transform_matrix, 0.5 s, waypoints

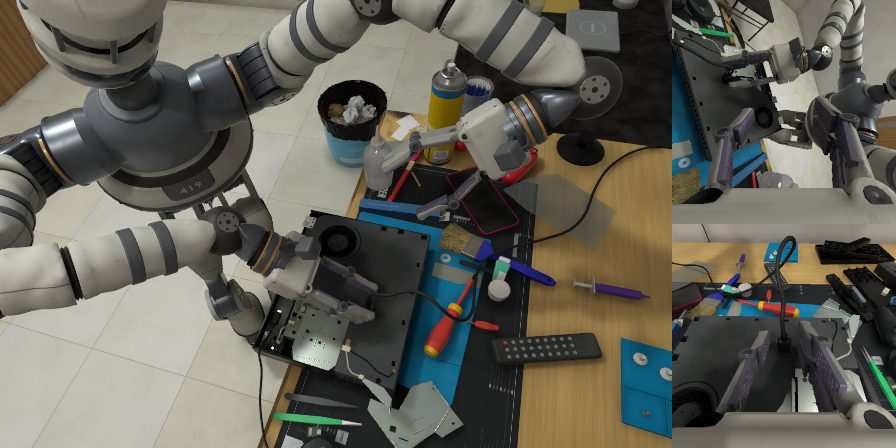R 451 176 857, 57 61 -55, 72 -69 0, 36. L 395 292 998, -25 -83 -50, -64 -25 73, 75. Camera 687 77 1440, -54 18 -82, 45 89 -10
right matrix: 0.381 0.724 0.574 0.451 0.395 -0.689 0.607 0.176 0.836 -0.005 -0.549 0.857; gripper: 0.036
left matrix: 0.729 -0.635 -0.254 0.395 -0.505 -0.249 -0.826 0.292 0.462 0.731 -0.502 0.998; gripper: 0.075

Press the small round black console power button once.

right matrix: 0.382 0.727 0.570 0.415 0.396 -0.686 0.610 0.149 0.835 -0.007 -0.550 0.877
left matrix: 0.729 -0.635 -0.255 0.394 -0.505 -0.249 -0.826 0.291 0.461 0.731 -0.502 0.998; gripper: 0.074
